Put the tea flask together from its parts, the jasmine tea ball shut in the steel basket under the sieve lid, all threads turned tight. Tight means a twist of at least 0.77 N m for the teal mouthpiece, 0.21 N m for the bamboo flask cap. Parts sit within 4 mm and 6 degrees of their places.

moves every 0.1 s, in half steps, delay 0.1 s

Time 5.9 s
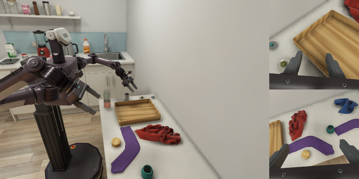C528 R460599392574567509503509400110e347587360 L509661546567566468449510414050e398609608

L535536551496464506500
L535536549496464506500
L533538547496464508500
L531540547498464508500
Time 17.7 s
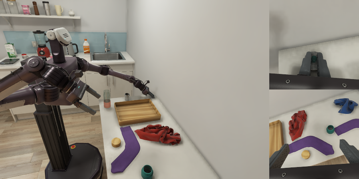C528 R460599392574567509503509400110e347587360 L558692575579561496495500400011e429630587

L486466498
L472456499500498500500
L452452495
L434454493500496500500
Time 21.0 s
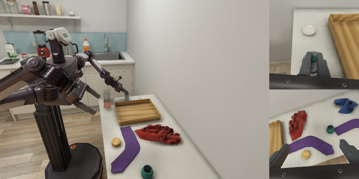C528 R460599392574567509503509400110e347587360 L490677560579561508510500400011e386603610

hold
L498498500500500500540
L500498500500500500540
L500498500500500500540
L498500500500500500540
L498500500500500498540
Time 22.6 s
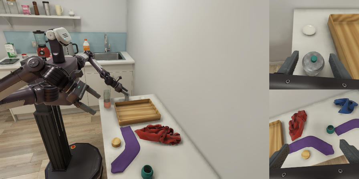C528 R460599392574567509503509400110e347587360 L490677560579560508510500400066e387603610

L498508500
L498508500
L498506500
hold
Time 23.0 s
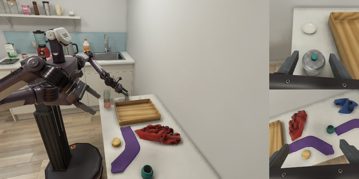C528 R460599392574567509503509400110e347587360 L490679560579560508510500400066e387604610

hold
hold
L498498500500500500460
L498498500500500500460
L498498500500500500460
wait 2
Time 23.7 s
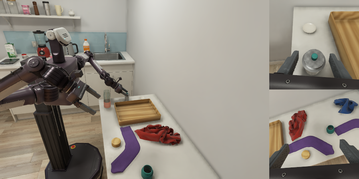C528 R460599392574567509503509400110e347587360 L490679560579561508510500400065e387604610

L500498500500500500460
L500498500500500500460
L498498500500500500490
L498498500500500500490
L498498500500500498490
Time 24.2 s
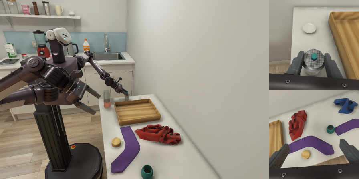C528 R460599392574567509503509400110e347587360 L490679561579561508510500400043e387604610

hold
L498500498500500500500
hold
hold
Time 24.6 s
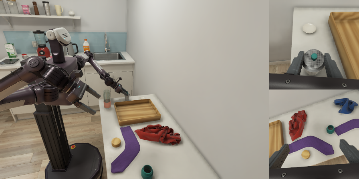C528 R460598392574567509503509400110e347587360 L490679560579560508510500400043e387604610

hold
R498496500 L498496500
R498488500e502490500 L498488500e500490500
R498478500e500478500 L498476500e500478500
R496468500e500468500 L498466500e502468500
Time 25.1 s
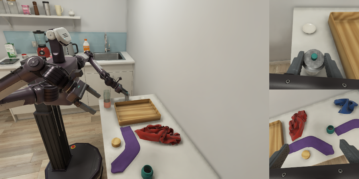C528 R460597392574567509504509400110e347586360 L490678560579560507510500400043e387603610

R496458500e502460498 L498458500e500462500
R498450500e506456498 L498450500e498456500
R498452500e506456498 L496452500e498458500
R498462500e502462500 L498460500e500462500
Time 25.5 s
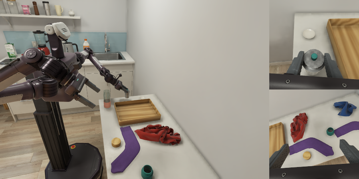C528 R460588392574567509503509400110e348578360 L490669560579560507510500400043e387595610

R498464500e500464500 L498464500e502464500
R498460500e502462500 L500460500e502462500
R498462498e500462500 L498460500e500464500
R498466498e500466500 L498466500e500468500
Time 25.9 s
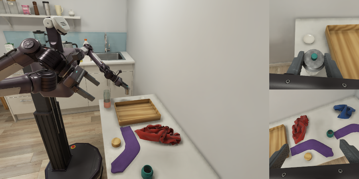C528 R460579392574567509503509400110e348569360 L490660560579560507510500400043e387586610

R496466500e502468498 L498468500e502468500
R496464500e500464498 L498466500e502466500
R498462500e500460500 L498460500e500462500
R498462500e500462500 L498460500e500462500
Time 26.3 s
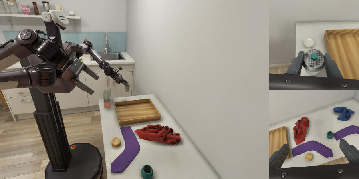C528 R460572392574567509503509400110e348561360 L490653560579560508510500400043e387578610

R498462500e502462498 L498460500e500464500
R496464500e502464498 L498462500e500466500
R496464500e502464498 L496464500e500466500
R498464500e500464500 L498464500e502466500
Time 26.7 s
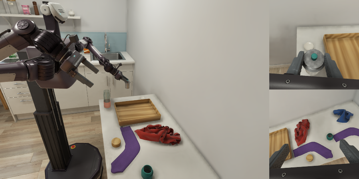C528 R460563392574567509503509400110e348553360 L490644560579560508510500400043e387570610

R498464500e500462500 L498462500e502466500
R498464500e500464500 L498462500e502466500
R496466498e502466498 L498466500e502466500
R496466498e500464500 L498466500e504466500
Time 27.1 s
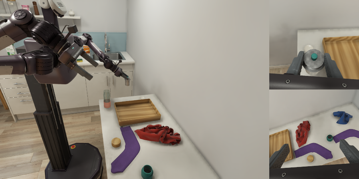C528 R460556393574567509504509400110e348545360 L490636560579560508510500400043e387562610

R498472500e498466500 L498472498e504468500
R498482500e498476500 L498482498e504480500
L498492500
hold
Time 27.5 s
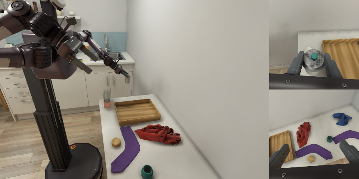C528 R460550392574567509504509400110e347538360 L490631560579561508510500400043e387555610

hold
hold
hold
B499499503
B498496512
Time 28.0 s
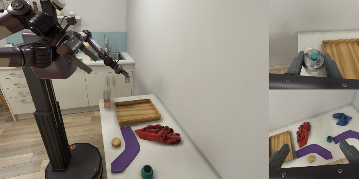C528 R460550392574567509503509400110e347538360 L490630560579560508510500400043e387555610

B497492524
B495489535
B493485545
B492482555
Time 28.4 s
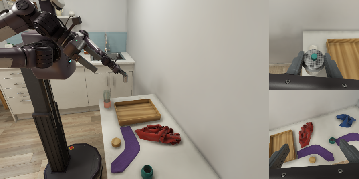C528 R464550396573567513510509401110e354538356 L483631566579560513516500401043e377555608

B491480563
B490478568
B490476572
B490475575
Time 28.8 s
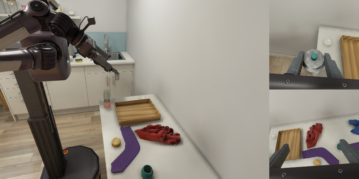C528 R474550406569567527529509405110e374538346 L461630577575560527535500406043e349555598

B490476575
L499498497 B490476574
B491477571
B491479565
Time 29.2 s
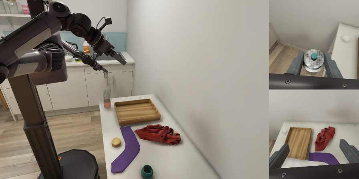C528 R485550422561567542550509414110e401538340 L433630584567560544555500417043e318555580

B492481558
B493484550
B494487540
B495491529
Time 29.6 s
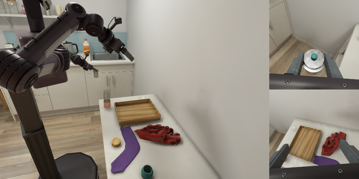C528 R490550435552567553565509424110e423538340 L409630585557560555570500428043e297555560

B497495518
hold
hold
hold
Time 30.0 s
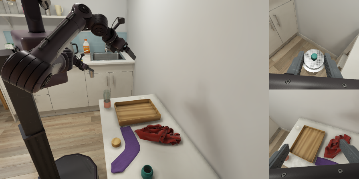C528 R491550440549567556569509429110e430538341 L401630585554560559574500433043e291555553

hold
hold
L500498494
L509498489500504500500
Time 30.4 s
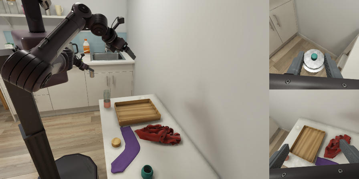C528 R491550440549567556569509428110e429538340 L401630585554560559574500433043e291555553

L521500479500508500500
L539500465500512500500
L554500449500518500500
L570500434500524500500
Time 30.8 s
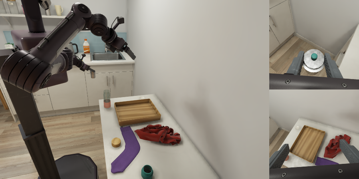C528 R491550440549567556569509428110e429538340 L406631581557561556570500428043e293558554

L575500425501526498500
L568500418501528498500
L552502413500528500500
L529502406500528500500
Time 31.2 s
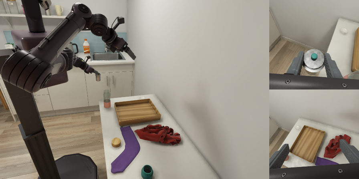C528 R491550440549567556569509428110e429538340 L422631565567560544555500416043e301568558

L507502400498528499500
L492502406498526499500
L487500417500522500500
L487500439500516500500
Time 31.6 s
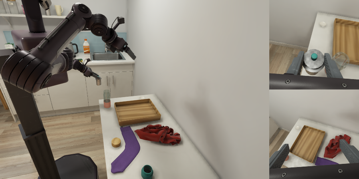C528 R491550440549567556569509428110e429538340 L426632544574560529536500407043e303572558

L490500460500510500500
L494500479
hold
hold
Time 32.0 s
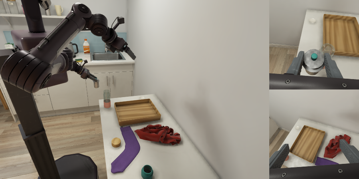C528 R491550440549567556569509428110e429538340 L424632534576561522528500404043e303573557

hold
hold
hold
L497500500
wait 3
L505498497
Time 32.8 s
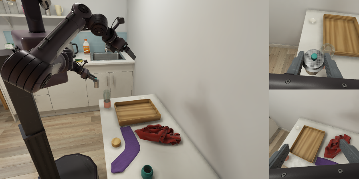C528 R491550440549567556569509428110e429538340 L424632534576561522528500404043e302573557

L517498493
L532500488e533524510
L545500481
L558500476
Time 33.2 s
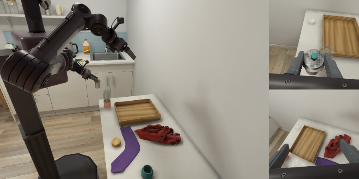C528 R491550440549567556569509428110e429538340 L428632533576561522528500404043e307577558

L563500475
L558500479
L545504481
L529508488
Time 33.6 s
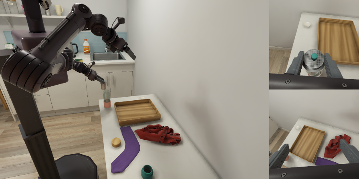C528 R491550440549567556569509428110e429538340 L442633528576561522528500404043e321587558

L514512493
L503512497
L498510499
L497508500
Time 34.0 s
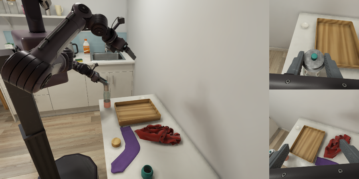C528 R491550440549567556569509428110e429538340 L447635527576561523528500404043e326590558

L497506500
hold
hold
hold
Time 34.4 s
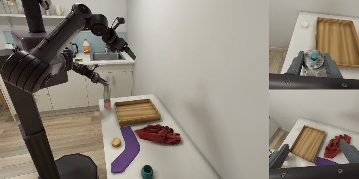C528 R491550440549567556569509428110e429538340 L447637527576561522528500404043e326591557

L497504500
L497512500
L496522499
L496530499
L497536500
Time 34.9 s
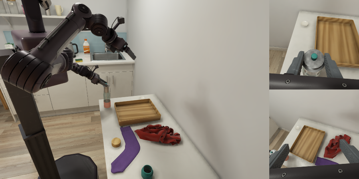C528 R491550440549567556569509428110e429538340 L446640527576561522528500404043e326591557

L498538499
L498534499
L497526500
L496516499
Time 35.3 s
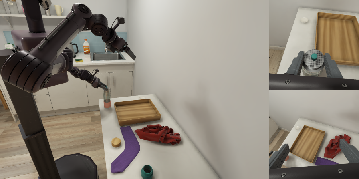C528 R491550440549567556569509428110e429538340 L447648527576561523528500404043e327594556

L497508500
hold
hold
hold
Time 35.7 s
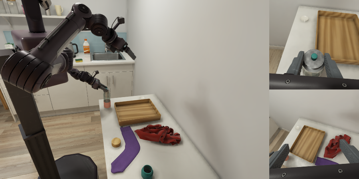C528 R491550440549567556569509428110e429538340 L447651527576561523528500404043e328594555

L498500499498500499540
L497500500498500499540
L496500499500500500540
L497500500500502500540
L498500499500502500540
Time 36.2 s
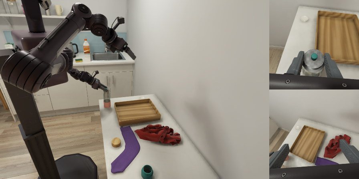C528 R491550440549567556569509428110e429538340 L446651527577560522528500404050e328594555

L497498500500500500539
hold
hold
hold
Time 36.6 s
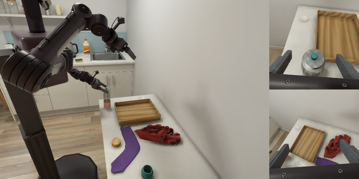C528 R491550440549567556569509428110e429538340 L446651527577561522528500404096e327594555

hold
R497504497500498500479 L497500500501500498500
R499516492499496502500 L496502499501500496500
R504534483495494503500 L494508498502500491500
R509554474492492506500 L496520499505500485500
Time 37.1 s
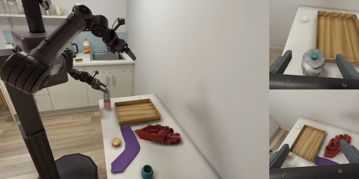C528 R492552439548567556570509429110e428539340 L446651527577559522528500404096e327594555

R512572465489488509500 L500536500506500481500
R515586458487484509500 L502550501505498478500
R518594455485484508500 L503560503507498477500
R519596453485484508500 L506566502508500475500
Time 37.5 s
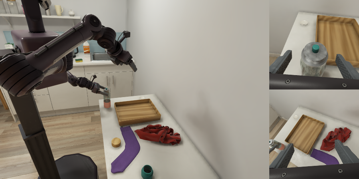C528 R495567432538575555576508436089e422540339 L447659527584548524528500404096e328599552

R518594452485484508500 L506564502508500475500
R518594452485484508500 L504558501505500478500
R516594453483484507500 L503548500504500483500
R516594453483484507500e539488507 L502536501503500487500
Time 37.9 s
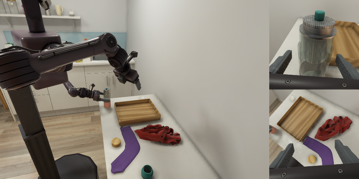C528 R500589421526583550583507445089e422536340 L448673527591531527528500404096e333609543

R519594453483484507500e547490509 L500522503502500491500
R519594453483482507500e552492510 L499508502
R518592452482482506500e556500511
R518592452483484504500
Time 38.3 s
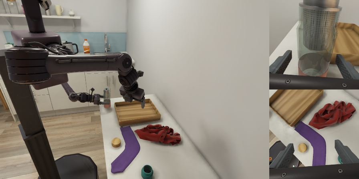C528 R505611411515590542590506456089e432533342 L449679527593524527528500404096e336613538

R518592452483484504500
R519592453482484503500
R521592452482484503500
R521592452482484503500
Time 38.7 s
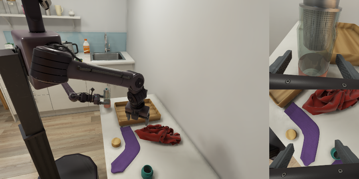C528 R510632400507595531595504468089e445534346 L449679527593524527528500404096e336613538

R521592452483484501500
R521592452483484501500
R522590450482484500500
R523588449482484500500
